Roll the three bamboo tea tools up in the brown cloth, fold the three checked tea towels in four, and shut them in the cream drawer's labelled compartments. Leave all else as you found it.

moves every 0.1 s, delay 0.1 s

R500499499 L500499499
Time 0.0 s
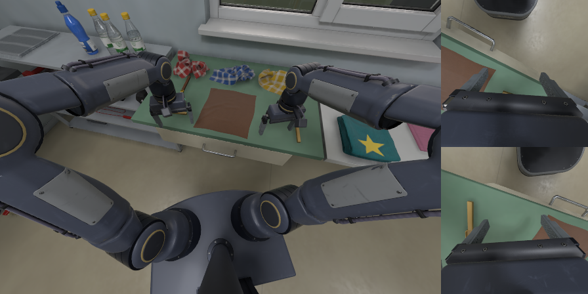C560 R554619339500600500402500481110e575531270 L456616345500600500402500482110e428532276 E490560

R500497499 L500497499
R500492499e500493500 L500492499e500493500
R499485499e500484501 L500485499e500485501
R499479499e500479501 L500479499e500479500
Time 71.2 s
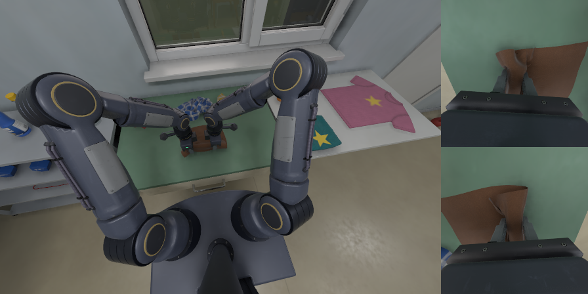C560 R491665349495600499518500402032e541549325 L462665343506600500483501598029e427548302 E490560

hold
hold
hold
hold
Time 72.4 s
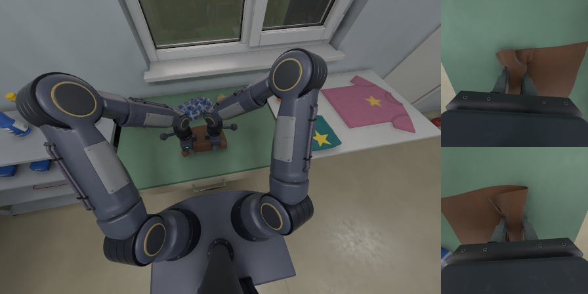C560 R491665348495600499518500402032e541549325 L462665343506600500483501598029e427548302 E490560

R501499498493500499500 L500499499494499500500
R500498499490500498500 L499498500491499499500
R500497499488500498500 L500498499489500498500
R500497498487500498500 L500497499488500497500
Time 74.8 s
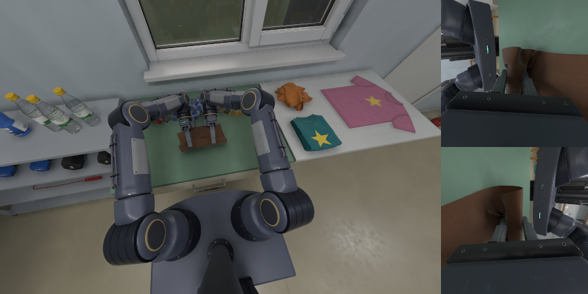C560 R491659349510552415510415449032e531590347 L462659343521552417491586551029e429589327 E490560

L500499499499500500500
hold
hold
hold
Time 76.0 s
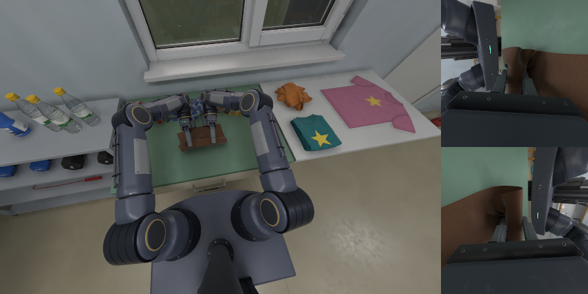C560 R491659349511550414509414451032e531592347 L462659343521549416491587549029e429591328 E490560

hold
hold
hold
hold
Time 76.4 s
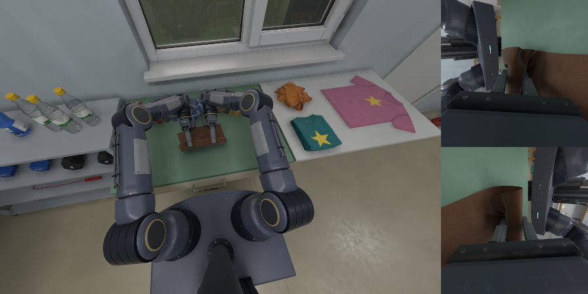C560 R491659349511550414509414451032e531592347 L462659343521549416491587549029e429591328 E490560

hold
hold
hold
hold
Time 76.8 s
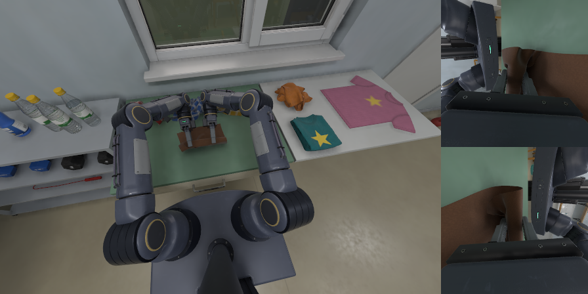C560 R491659349511550414509414451032e530592347 L462659343521549416491587549029e429591328 E490560

hold
hold
hold
hold
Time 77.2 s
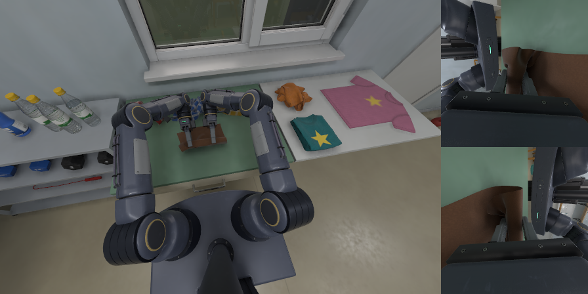C560 R491659349511550414509414451032e530592347 L462659343521549416491587549029e429591328 E490560

hold
hold
hold
hold
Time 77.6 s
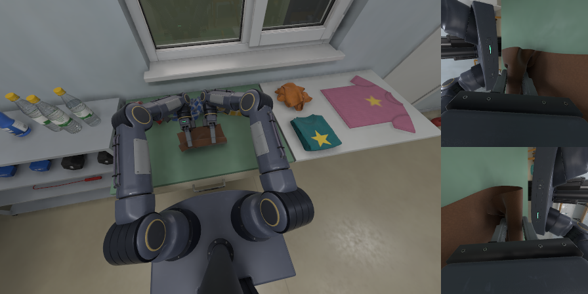C560 R491659349511550414509414451032e530592347 L462659343521549416491587549029e429591328 E490560

hold
hold
hold
hold
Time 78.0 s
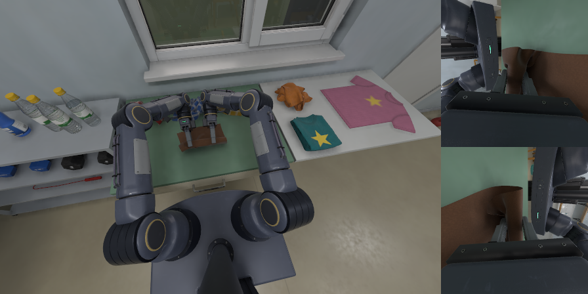C560 R491659349511550414509414451032e530592347 L462659343521549416491587549029e429591328 E490560

hold
hold
hold
hold
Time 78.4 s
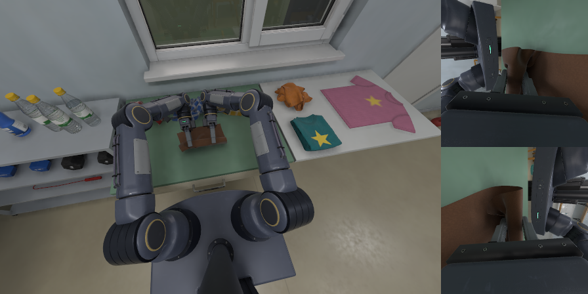C560 R491659349511550414509414451032e530592347 L462659343521549416491587549029e429591328 E490560

hold
hold
hold
hold
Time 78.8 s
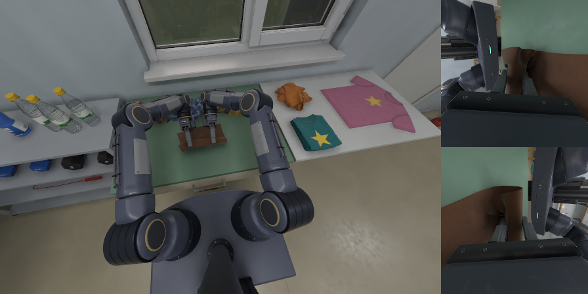C560 R491659349511550414509414451032e530592347 L462659343521549416491587549029e429591328 E490560

hold
hold
hold
hold
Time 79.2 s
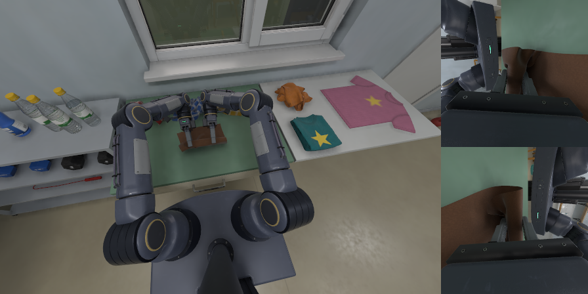C560 R491659349511550414509414451032e530592347 L462659343521549416491587549029e429591328 E490560

hold
hold
hold
hold
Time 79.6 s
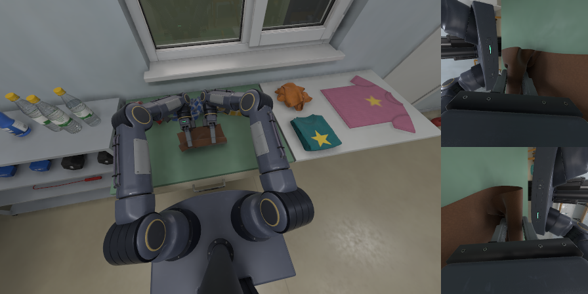C560 R491659349511550414509414451032e530592347 L462659343521549416491587549029e429591328 E490560

hold
hold
hold
hold
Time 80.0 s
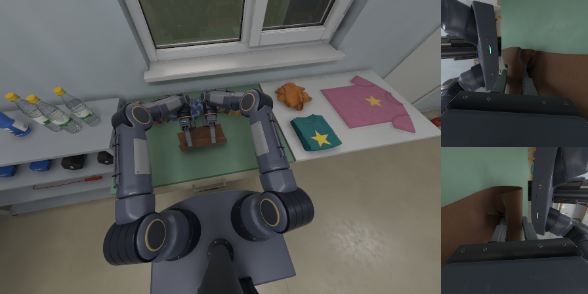C560 R491659349511550414509414451032e530592347 L462659343521549416491587549029e429591328 E490560

hold
hold
hold
hold
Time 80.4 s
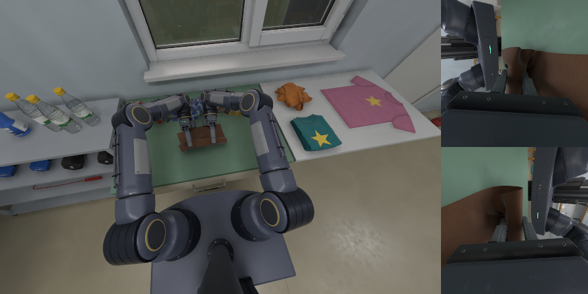C560 R491659349511550414509414451032e530592347 L462659343521549416491587549029e429591328 E490560

hold
hold
hold
hold
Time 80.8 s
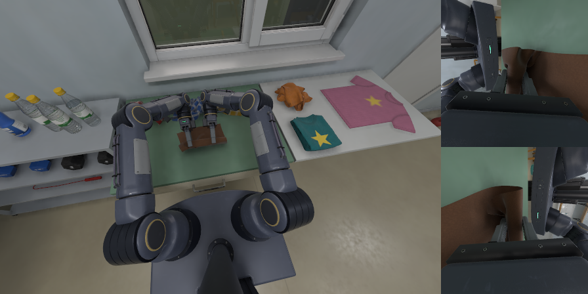C560 R491659349511550414509414451032e530592347 L462659343521549416491587549029e429591328 E490560

hold
hold
hold
hold
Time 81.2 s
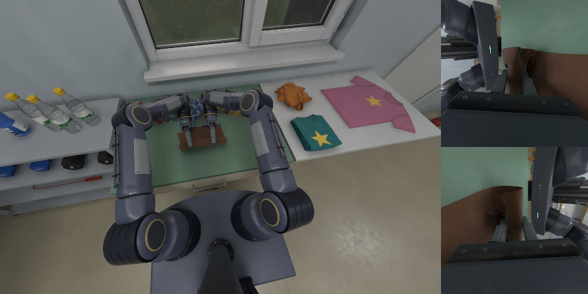C560 R491659349511550414509414451032e530592347 L462659343521549416491587549029e429591328 E490560

hold
hold
hold
hold
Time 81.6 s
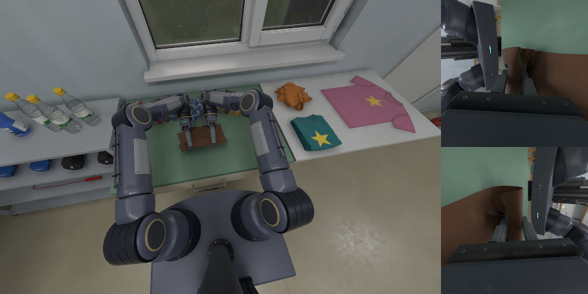C560 R491659349511550414509414451032e530592347 L462659343521549416491587549029e429591328 E490560

hold
hold
hold
L500499498501500500510
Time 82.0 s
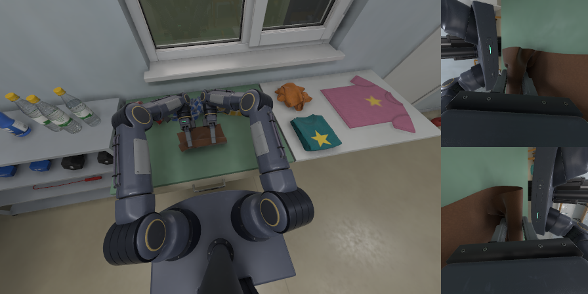C560 R491659349511550414509414451032e530592347 L462659343521549416491587549029e429591328 E490560

L500498498502500501512
L500498498
L501497497502500500519
L501497497502500500500
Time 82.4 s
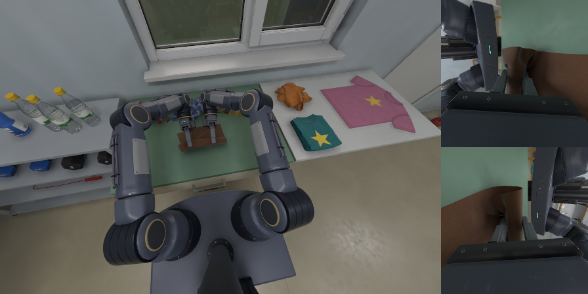C560 R491659349511550414509414451031e530592347 L462659343521551416491586550033e429590327 E490560

L500496499503500501512
R500500499500500500497 L500496501503500501500
L500496503504500501503
L499495506505500501500
